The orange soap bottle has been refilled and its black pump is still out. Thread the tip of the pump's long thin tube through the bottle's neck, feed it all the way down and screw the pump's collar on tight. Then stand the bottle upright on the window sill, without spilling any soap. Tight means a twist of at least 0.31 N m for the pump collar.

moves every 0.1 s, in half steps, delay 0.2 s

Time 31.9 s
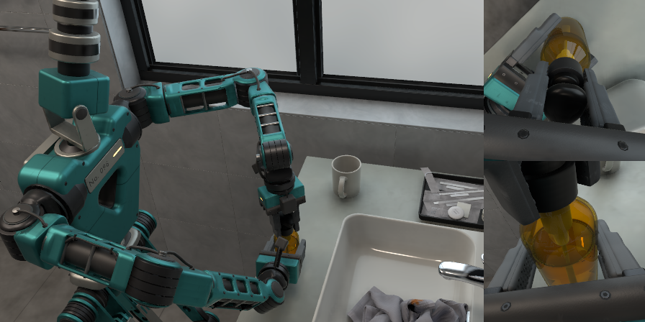C537 R499752492526526593596500473063e438687414 L498736486503600494593500536036e484681562

hold
hold
L500496500500500500522
hold
hold
hold
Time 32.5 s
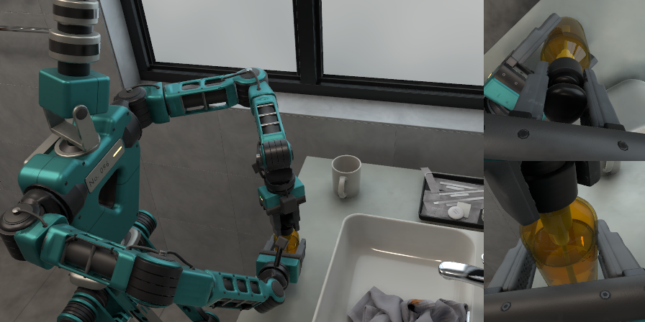C537 R499752492526526593596500473063e439687414 L498736486503600494593499536040e485681561

hold
hold
L500490500501492501500
L500472500501480501500
L500454500501460501500
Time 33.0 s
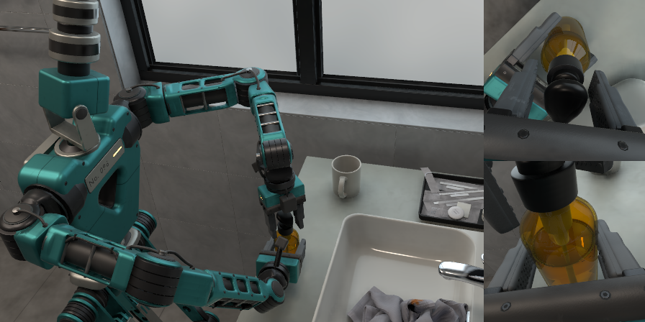C537 R499752492526526593596500473063e439687414 L498735486503600495593500537058e484681561

L500446503503434503500
L500450503503412503500
L500464503503396503500e498472491
L500480503501388504500e498476491
L499492501501386504500
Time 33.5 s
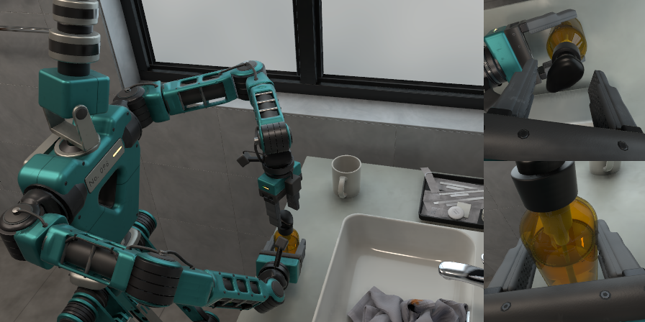C537 R499752492526526593596500473063e439687414 L498723486503600498557500582058e484675560

L499500501501384504500
L499500501500384503500
L500500500499386501500
L500500500500386500500
L500500500500386500500
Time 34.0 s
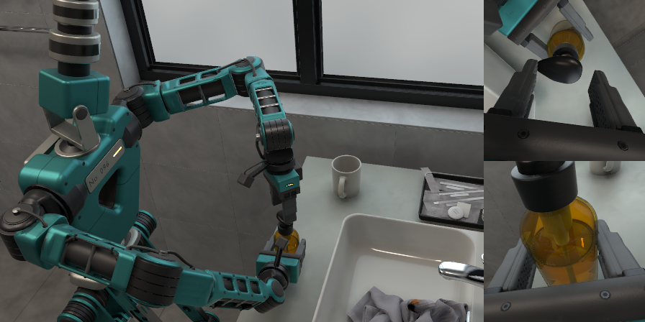C537 R499752492526526593596500473063e439687414 L498721487500600500454500589058e484671559

L500500500500384500500e497484500
L500500500500384500500
L500500500500386500500
L499500499500398500500
L500500500500416500500
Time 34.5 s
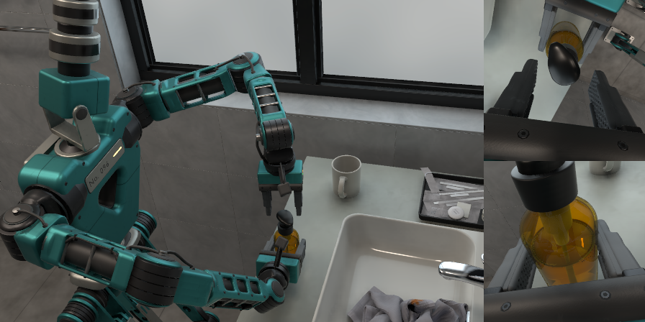C537 R499752492526526593596500473063e439687414 L498721487500600500400500501058e483669559

L500502500500444500500
L500500500500476500500
L500500500
hold
hold
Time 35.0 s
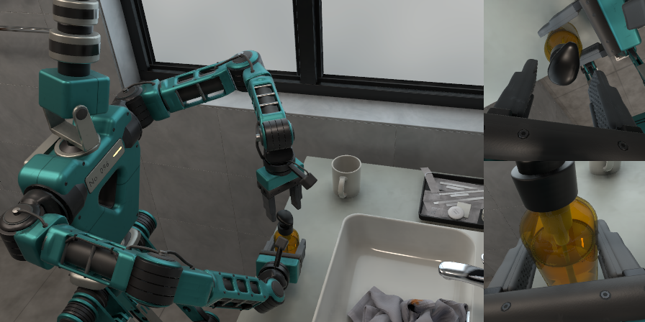C537 R499752492526526593596500473063e439687414 L498721487500600500414500450058e483668559

L501512501500500500500
L500528503500500500496
L499544501
L499550499500500500492
L500546500
L500538500
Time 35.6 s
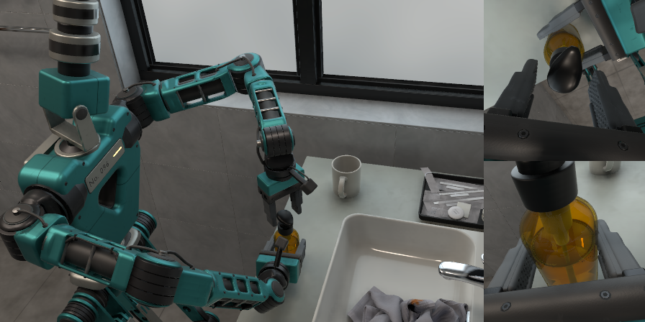C537 R499752492526526593596500473063e439687414 L498727487500600500413500450056e484670559

L500524500
L500514500
L500506500
hold
L500500500500500500460
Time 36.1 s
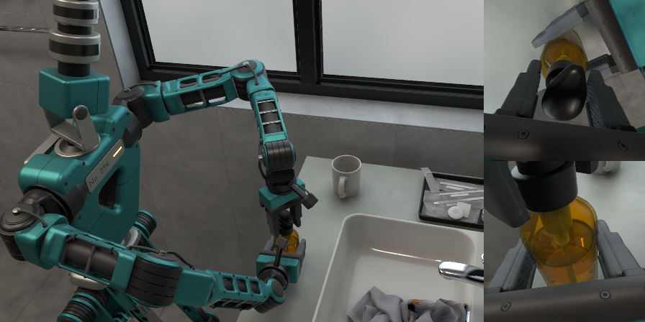C537 R499752492526526593596500473063e439687414 L498736487500600500414500450050e484674559

L500500500500500500460
L500500500500500500460
L500500500500500500460
L500500500500500500490
L500500500500500500490
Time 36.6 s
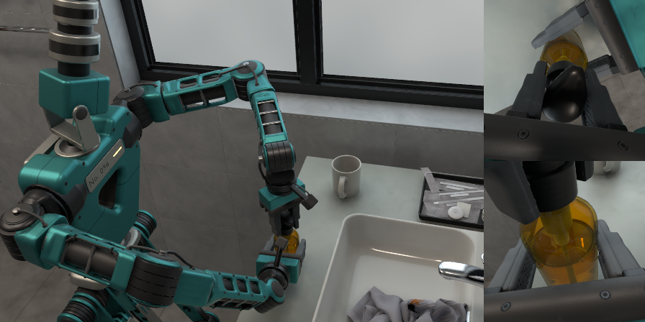C537 R499752492526526593596500473063e439687414 L498736487500600500414500450037e484674559

L500500500500500500490
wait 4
L500500500500536500500
L500500500500572500500
L500500500500584500500
L500500500500578500500e500498500
L500500500500550500500
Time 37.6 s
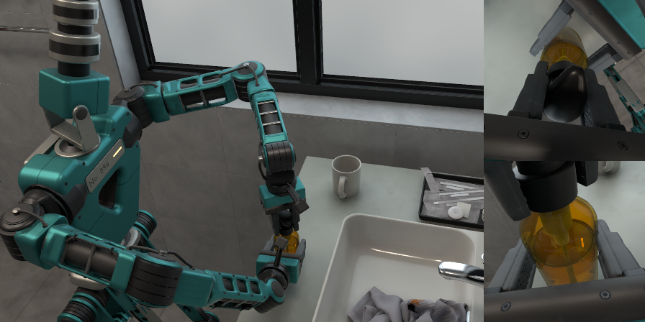C537 R499752492526526593596500473063e439688414 L498736487500600500402500482036e484675559

hold
hold
hold
L500500500500536500500
L500500500500572500500
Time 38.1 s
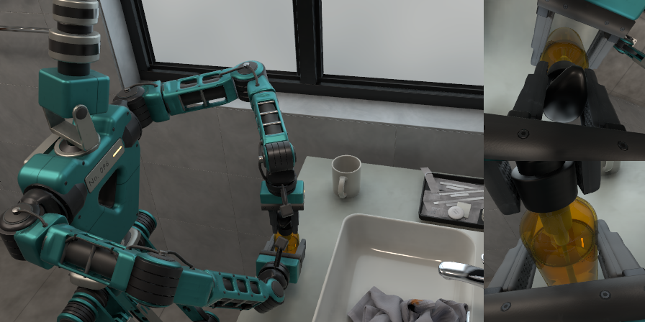C537 R499752492526526593596500473063e439687414 L498736487500600500401500512036e484675559

L500500500499584499500
L500500500499580499500
L500500500500550500500
L501500499501518499500
hold
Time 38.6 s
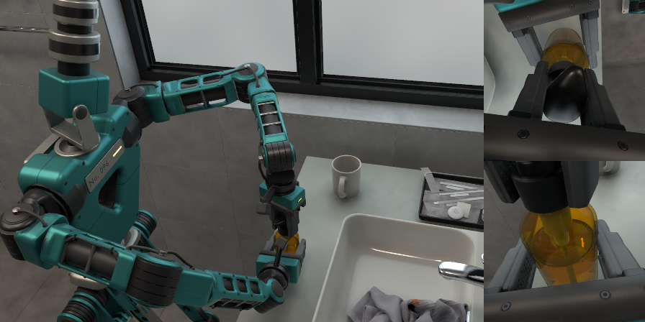C537 R499752492526526593596499473063e439687414 L498736487499600500426500567036e484676559

hold
L501500501499536499500
L501500501499572499500
L500500500499584499500
L501500499500578497500
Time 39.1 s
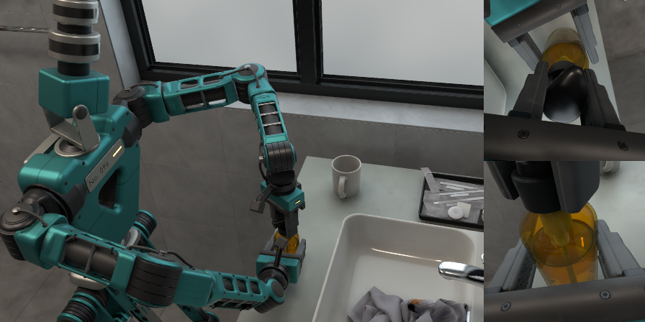C537 R499752492526526593596500473063e439687414 L498736487499600500442500582036e484677559

L501500499500550497500
L501500499499518499500
hold
hold
L501500499499536499500e500496500
